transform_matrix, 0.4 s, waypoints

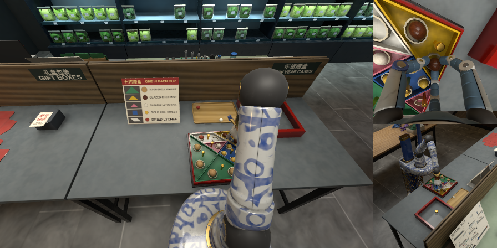R 492 -155 42, 16 -13 -98, -15 -98 10, 24, tips 0 -20 146, 17 9 146, -17 10 146. Base. Camera 18 147 750, 65 -3 -76, -5 -100 0
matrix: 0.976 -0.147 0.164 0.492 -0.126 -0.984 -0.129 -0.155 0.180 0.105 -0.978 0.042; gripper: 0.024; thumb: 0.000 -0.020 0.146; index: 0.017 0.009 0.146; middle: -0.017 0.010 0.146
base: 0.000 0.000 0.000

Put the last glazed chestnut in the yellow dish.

matrix: 0.975 -0.147 0.164 0.492 -0.126 -0.984 -0.129 -0.155 0.180 0.105 -0.978 0.041; gripper: 0.027; thumb: 0.000 -0.021 0.146; index: 0.018 0.010 0.146; middle: -0.019 0.011 0.146
